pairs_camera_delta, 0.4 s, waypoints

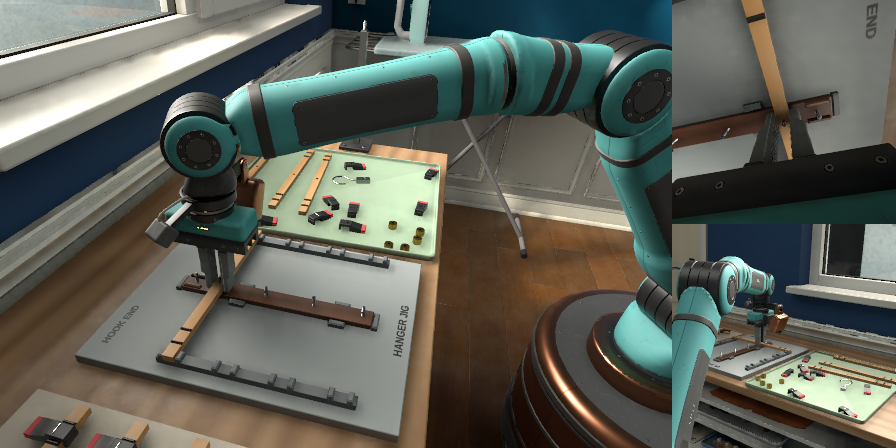R -170 82 645, -4 84 55, -97 -17 18, 14. Base. Camera 467, 4 -84 -55

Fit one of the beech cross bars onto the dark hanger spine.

position x=+0 y=+1 z=+0 rotation rx=+0.1 ry=+0.0 rz=+0.0 grip=+15
